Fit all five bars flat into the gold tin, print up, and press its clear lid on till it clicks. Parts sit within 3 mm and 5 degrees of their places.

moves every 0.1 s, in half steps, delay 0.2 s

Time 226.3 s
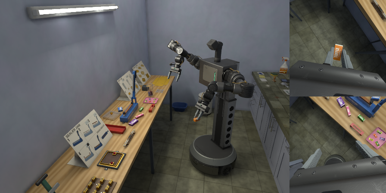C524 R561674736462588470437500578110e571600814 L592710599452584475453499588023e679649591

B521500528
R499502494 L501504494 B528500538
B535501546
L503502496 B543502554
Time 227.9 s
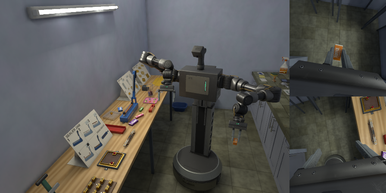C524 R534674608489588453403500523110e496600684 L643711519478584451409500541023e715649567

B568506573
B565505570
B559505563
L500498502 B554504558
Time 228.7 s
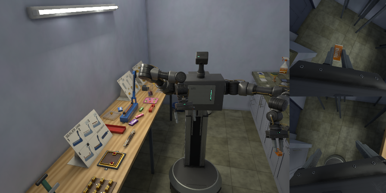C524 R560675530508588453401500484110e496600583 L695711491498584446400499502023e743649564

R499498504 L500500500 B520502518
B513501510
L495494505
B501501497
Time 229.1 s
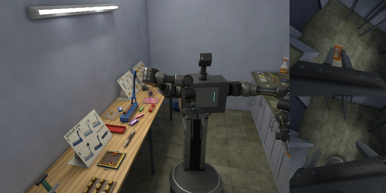C524 R570675515512588454403500475110e502600560 L708711487503584446400499493023e750649565

B499501494
R500500502 B499501488
B499501481
B500501475
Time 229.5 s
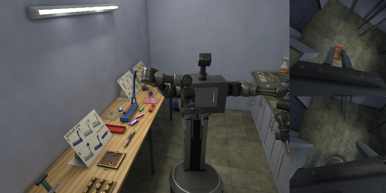C524 R567674516511588453403500477110e502600559 L704710486502584446400500495023e749649563

R496500501500502500500 L496500497 B500501469
R496500501 B500501461
L496498499 B500501456
L498498502 B501501450
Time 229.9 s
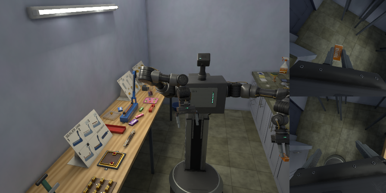C524 R557674520507588452401500485110e496600567 L692711478498584446400499503023e743649553

B501501446
R498500500 L498500500 B500501440
R498500502 B500501436
L498498502 B501501431
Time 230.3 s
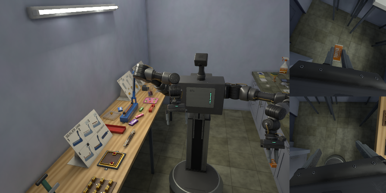C524 R540674529500588452400500500110e487600583 L667711467490584447402499518023e730649534

B501501428
B500501425
B501501421
L500498502 B501501420
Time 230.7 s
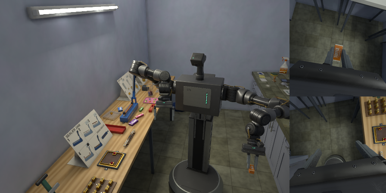C524 R519674545490588453402500521110e479600608 L631711459479584450407500537023e707649512

R500498502 B501501415
B501502415
B501502413
R500500502 B501502412
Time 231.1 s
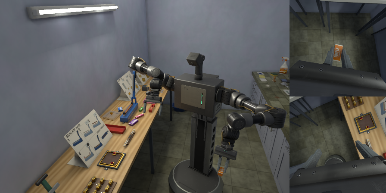C524 R500674569479588457410500543110e476600639 L588711459468584456419500558023e674649493

L500498502 B501502413
B501502411
B501502412
B501502412
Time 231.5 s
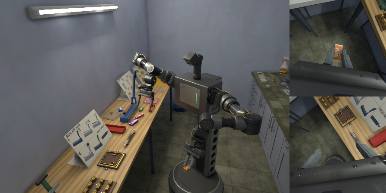C524 R486674599469588463424500565110e480600673 L543711470458584466436500577023e635649481

B501502414
B501502414
B501502417
B501502420
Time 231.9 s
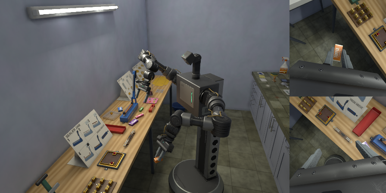C524 R480674631461588472443500582110e494600705 L502711492451584478458500591023e594649479

B501502423
B502502427
B502502431
R500500498 B502502433
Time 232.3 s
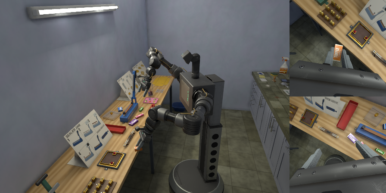C524 R482674661455588482463500593110e513600730 L471711521447584490480500598023e557649487

R500500498 L500500498 B502502437
B502503442
B502503448
L502500498 B502503453
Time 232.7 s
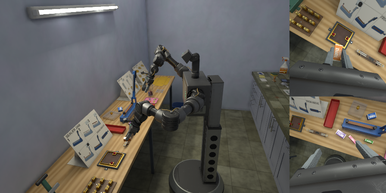C524 R489674685453588491482500598110e533600747 L452711549446584500499500600023e529649500

B502503458
B502503462
R500500498 B501503469
B501503476
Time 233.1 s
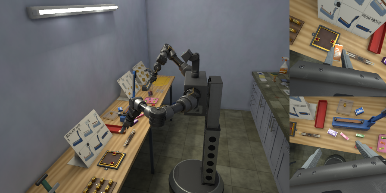C524 R496674700452588498495500600110e549600756 L441711570446584507513500599023e510649512

L502498498 B501503482
R498498498 L503500494 B501503488
R498500498 L501500496
hold
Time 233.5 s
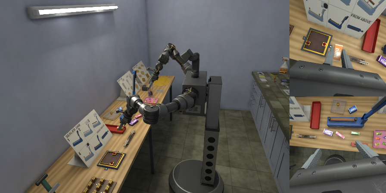C524 R500674707452588501502500600110e557600760 L437711582447584511519500598023e501649520

hold
hold
hold
L499516492 B500500500
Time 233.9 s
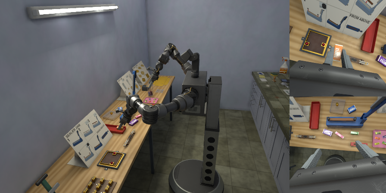C524 R500674708452588501502500600110e558600761 L437711582447584511520500598023e500649521

L495534481500502500500
L492556466500504500500
L489568456500506500500
L489578445500508500500
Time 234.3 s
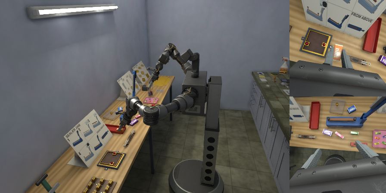C524 R500675708452588501502500600110e558600761 L436715580447584511521500598023e500651520

L486580441500508500500
L486582439500508502500
L488582441500508502500
L491578458
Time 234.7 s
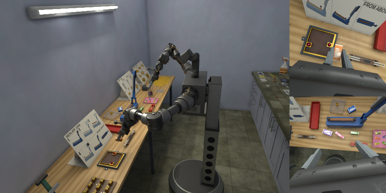C524 R500674708452588501502500600110e558600761 L433731569448585513525500597023e506658514

L494572475
L499554494500502500500
L500538500
L502518502e495502505
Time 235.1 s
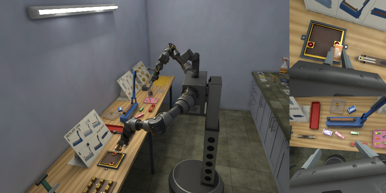C524 R500674708452588501502500600110e558600761 L431746561448584515528500596023e509665511

hold
hold
hold
hold
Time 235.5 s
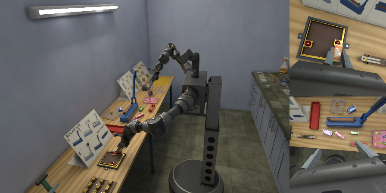C524 R500674708452588501502500600110e558600761 L432750562449584515529500596023e509666512

hold
L499500496
L499502494
L499508494
L500510498500498502500
L500512500
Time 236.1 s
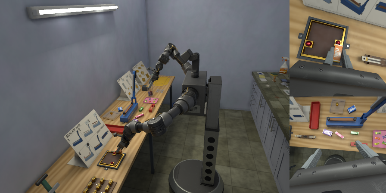C524 R500675708452588501502500600110e558600761 L431750561449584515529500596023e509666511

L502512502
L500512500
L500512500
L500512500
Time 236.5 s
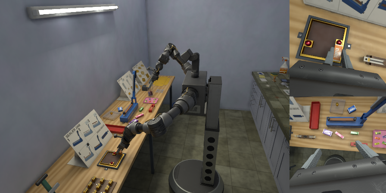C524 R500674708452588501502500600110e558600761 L431752561448584515528501596023e509667512

L502512500
L500512500
L500512500
L500508500
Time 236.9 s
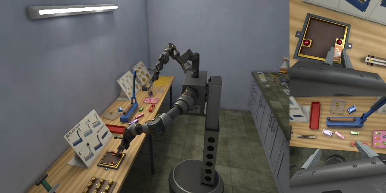C524 R500674708452588501502500600110e558600761 L431755561448584515528501596023e508668512

hold
hold
L502500502500500500510
L502500502500500500508
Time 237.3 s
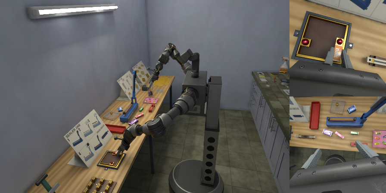C524 R500674708452588501502500600110e558600761 L431756561448584515528501596023e508669512

hold
hold
hold
hold
